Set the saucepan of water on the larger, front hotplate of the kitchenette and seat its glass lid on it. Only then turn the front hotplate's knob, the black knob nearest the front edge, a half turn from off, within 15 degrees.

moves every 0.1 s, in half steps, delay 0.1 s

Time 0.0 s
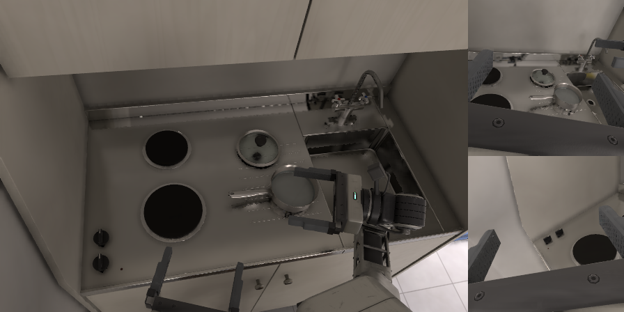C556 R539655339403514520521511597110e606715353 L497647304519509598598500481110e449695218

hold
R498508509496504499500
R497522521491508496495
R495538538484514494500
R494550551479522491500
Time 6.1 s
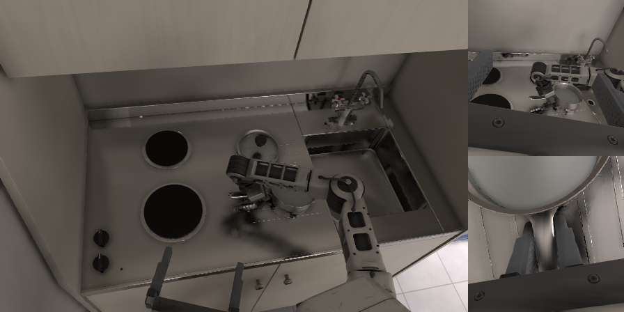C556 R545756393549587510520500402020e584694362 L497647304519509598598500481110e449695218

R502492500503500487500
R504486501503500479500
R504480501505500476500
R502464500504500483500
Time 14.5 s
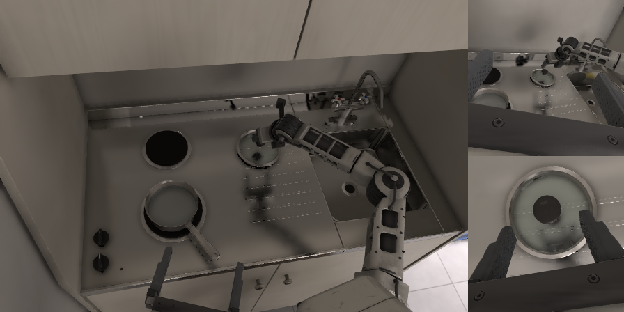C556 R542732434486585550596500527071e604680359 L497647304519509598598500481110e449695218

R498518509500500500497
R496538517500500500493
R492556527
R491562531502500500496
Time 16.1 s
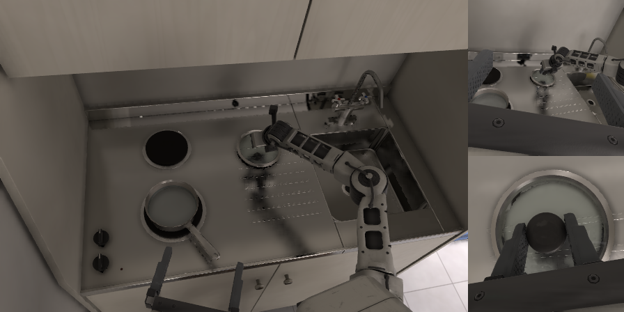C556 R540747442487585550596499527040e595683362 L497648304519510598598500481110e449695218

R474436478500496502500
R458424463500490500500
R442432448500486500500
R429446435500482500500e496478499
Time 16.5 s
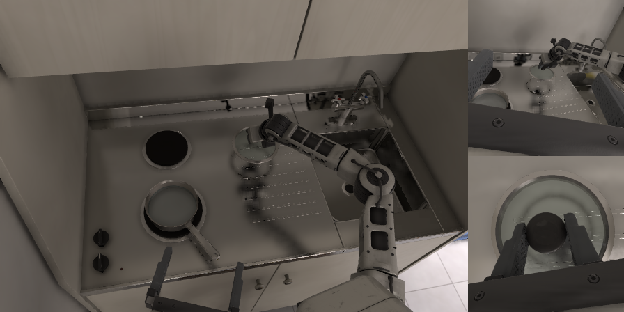C556 R532733434483585550594500533040e597679361 L497647304519509598598500481110e449695218

R423456430500478500500e488480501
R421460431500478500500e484480500
R421466429500478500500e478484501
R420472425500476500500e472486503
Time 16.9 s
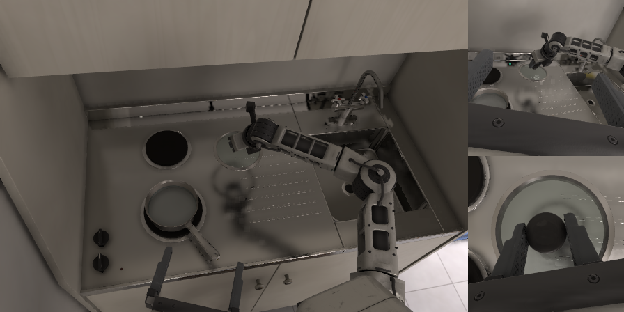C556 R515724419476585546588499548040e593675361 L497647304519510598598500481110e449695218

R418480425498474500500e466486502
R418488425498474500500e461486501
R416492424500474502500e457486500
R416496424500474502500e452488499
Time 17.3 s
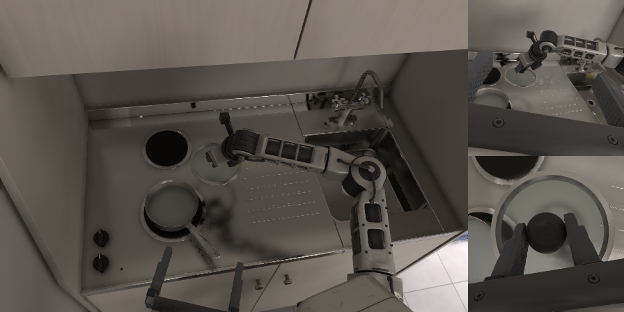C556 R497721402467585540577500564040e585672361 L497648304519510598598500481110e449695218

R418500423500474500500e450492498
R420502423500476500500e445490495
R422504426500480500500
R428504433500486500500
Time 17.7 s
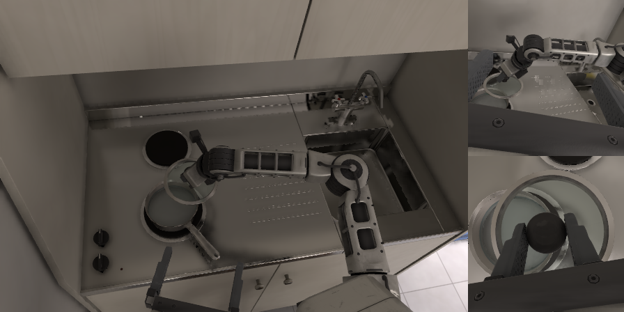C556 R479722385460585534564500576040e572670360 L497648304519510598598500481110e449695218

R444506448
R462504464
R481502482
hold
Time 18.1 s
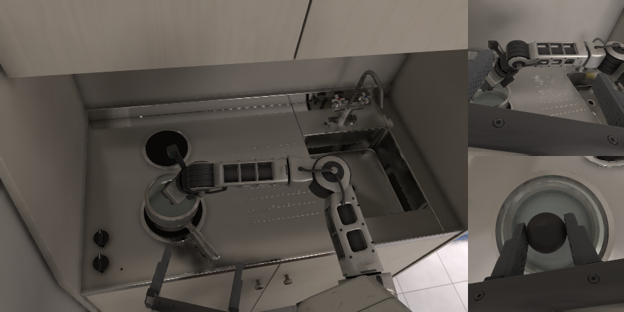C556 R470723377460585533562500578040e564669359 L497647304519509598598500481110e449695218

hold
hold
hold
R500514500
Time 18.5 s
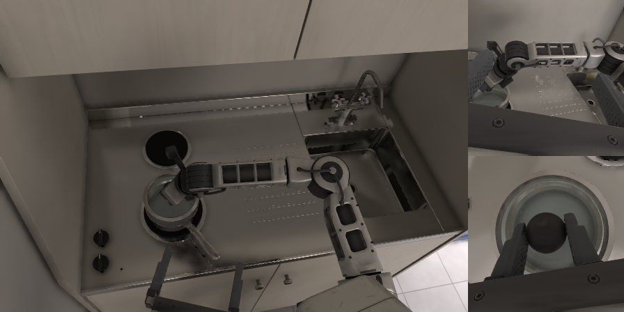C556 R470723377459585533562500578040e564669359 L497647304519509598598500481110e449695218

R500532500
R500540500
R500534500
R500528500
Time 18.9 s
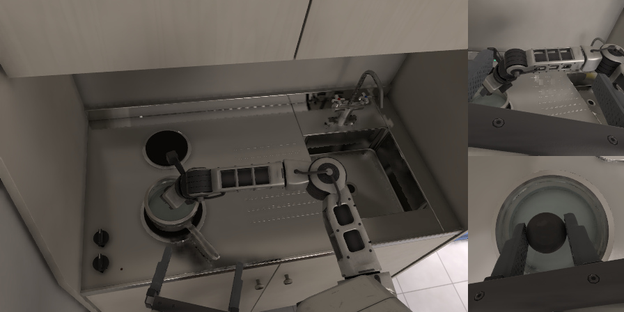C556 R470731377459585533562500578040e563673359 L497648304519510598598500481110e449695218

R500522498
R500512498
hold
R502500500
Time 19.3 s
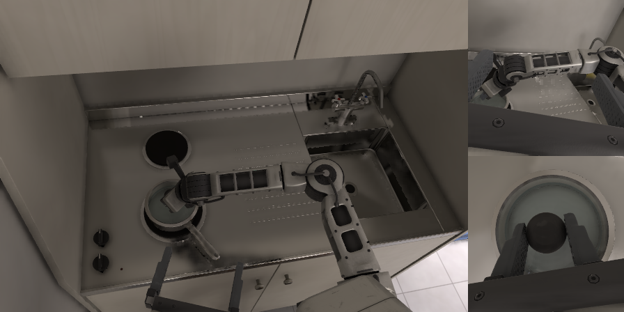C556 R470734377459585533562500578040e563674359 L497647304519510598598500481110e449695218

hold
R500502502500500500522
hold
R500500500
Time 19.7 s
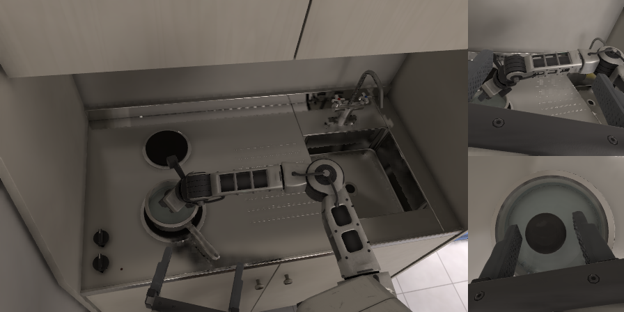C556 R470734377459585533562500578062e563674359 L497647304519509598598500481110e449695218

hold
R500496498
R501480498
R503460495500498500500
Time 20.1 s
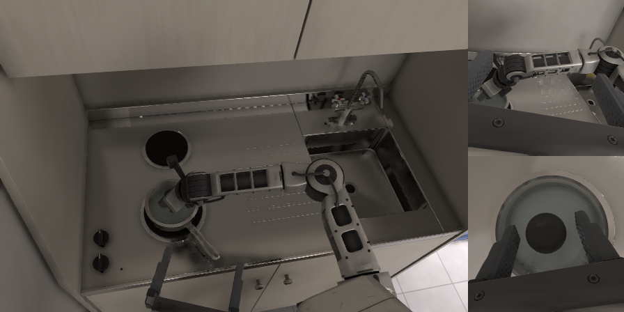C556 R470732377459585533562500578062e563673359 L497648304519510598598500481110e449695218

R492444483500490500500e503472495
R477444466500482500500
R460468452500474500500
R445496443500466500500
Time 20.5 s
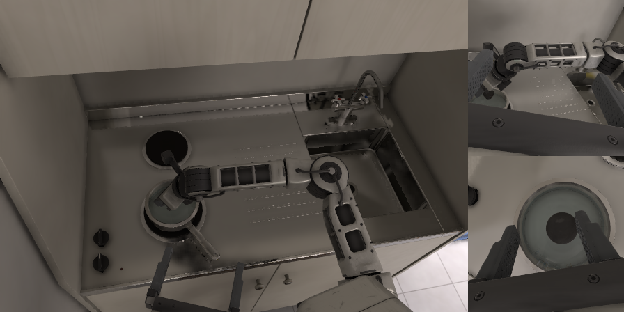C556 R465722370455585528552500585062e562669358 L497647304519509598598500481110e449695218

R440510438500462500500
R440510438500462502500
R440512438499462502500
R440512438498462500500
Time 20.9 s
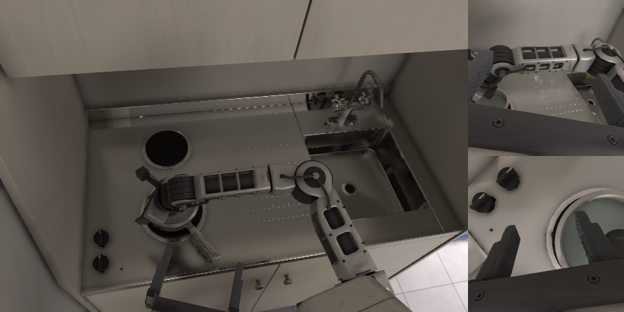C556 R452724357449585514526500597062e552672355 L497647304519509598598500481110e449695218

R440510438500462502500
R442510438500464502500
R442516438500464500500
R440524438500464500500
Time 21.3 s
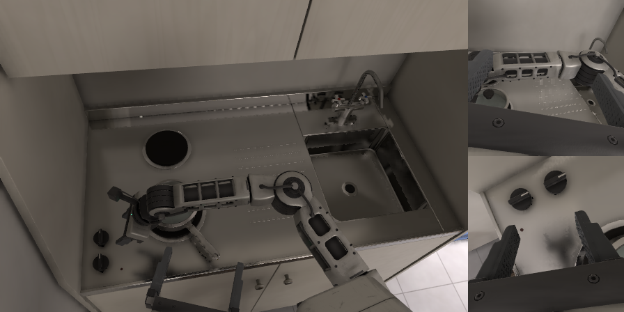C556 R439727343447585499498500600062e540677349 L497647304519510598598500481110e449695218

R447548449500470502500
R457566465500480502500
R471564482500490502500
R486548493
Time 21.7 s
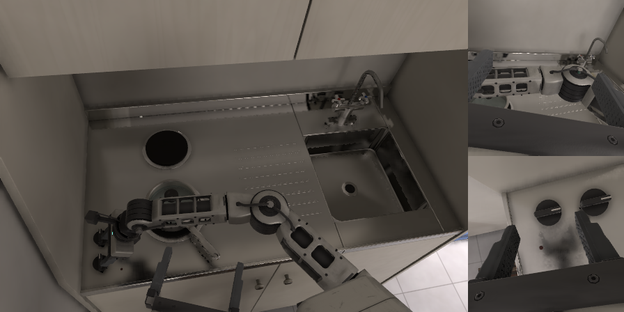C556 R430739335448585490481500598062e530686341 L497648304519510598598500481110e449695218

R496524501
hold
R500500500
hold
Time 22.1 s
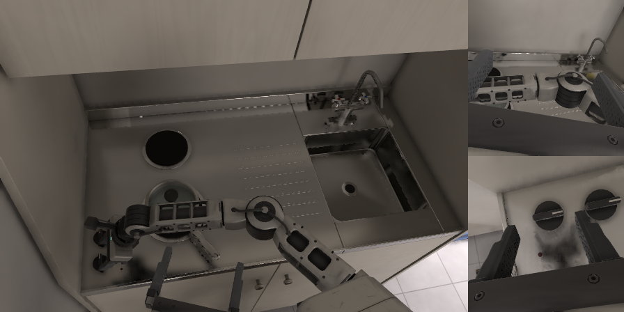C556 R429742335447585490482500598062e530688341 L497647304519509598598500481110e449695218

R498502500
R494514499
R487528497500500500497
R481542496
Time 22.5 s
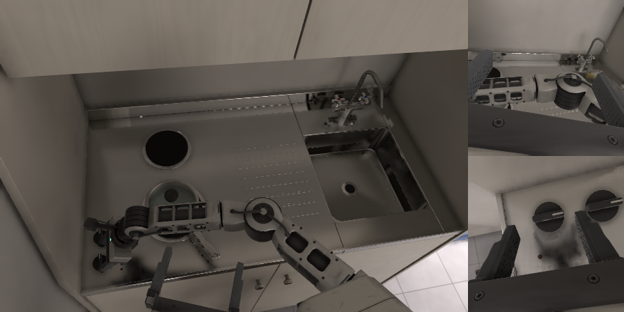C556 R428745335448585490482500598061e528690339 L497647304519510598598500481110e449695218

R479548497500500500497
R481542496
R485528497
R491514498
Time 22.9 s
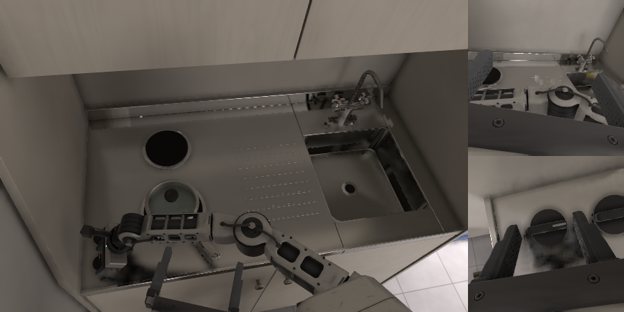C556 R423754334448585490481500598058e523695332 L497648304519510598598500481110e449695218

hold
hold
R500500502500500500460
R500500502500500500460
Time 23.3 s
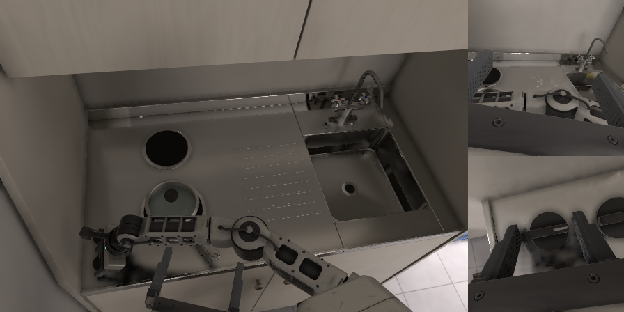C556 R423755334448585490481500598051e523696331 L497647304519509598598500481110e449695218

R500500500500500500460
R500500498500500500490
R500500500500502500490
R500500500500508500490
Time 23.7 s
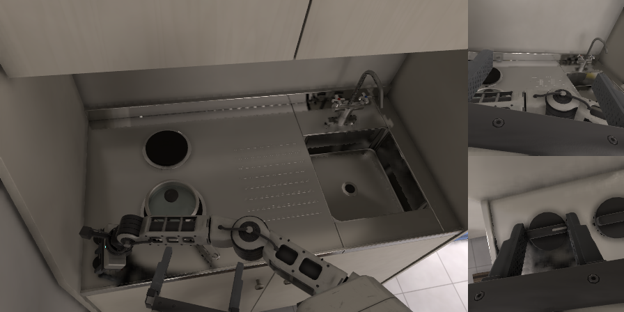C556 R423755334447585491482500598044e523696331 L497647304519510598598500481110e449695218

R500500500500518500500
R500500500500526500500
R500500500500532500500
R500500502500536500500
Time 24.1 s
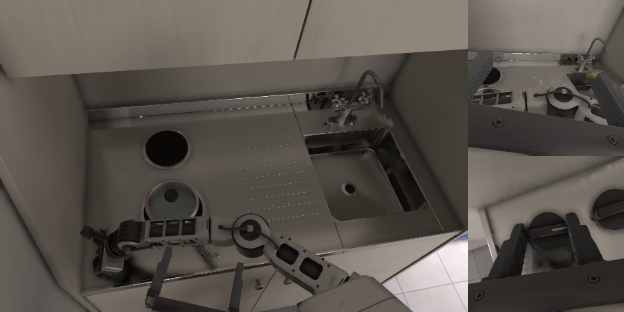C556 R423755334447585500500500600044e523693333 L497647304519510598598500481110e449695218

R500500502500536500500e490474492
R500500502500536500500
R500500500500536500500
R500500502500534498500
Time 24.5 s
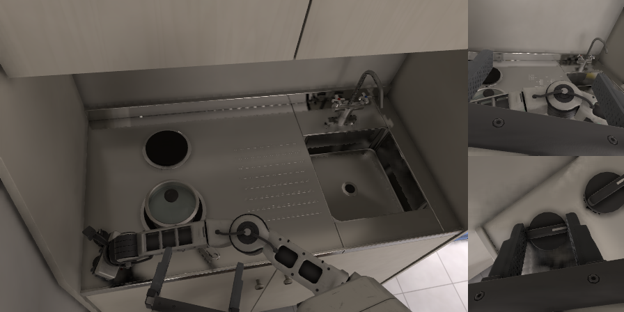C556 R423754335448584513524500597044e522690331 L497648304519509598598500481110e449695218

R500500502500534498500
R500500502500536500500
R500500502500536500500
R500500500500536500500
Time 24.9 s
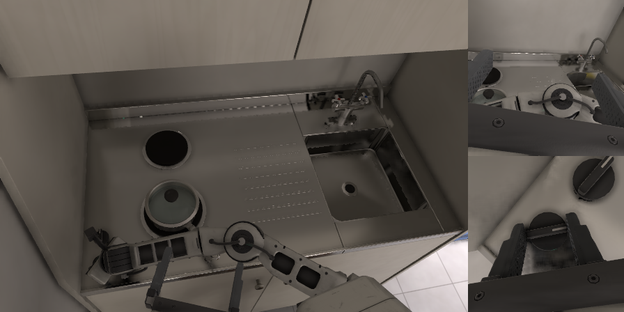C556 R423754335454584527552500586044e518688325 L497647304519509598598500481110e449695218

R502500500500534500500
R502500500500522498500
R500500500500510498516
hold
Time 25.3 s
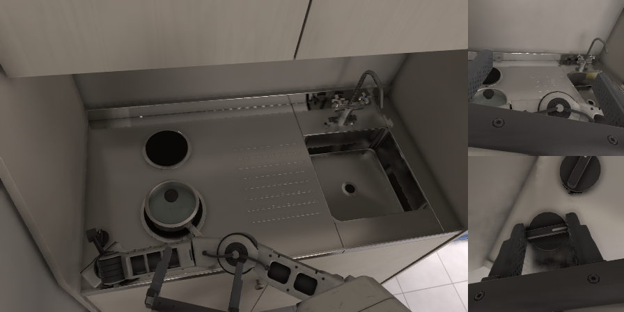C556 R423754335460585535566500575052e515689320 L497647304519509598598500481110e449695218

hold
R502500500500500500500
hold
R500500502500492500500
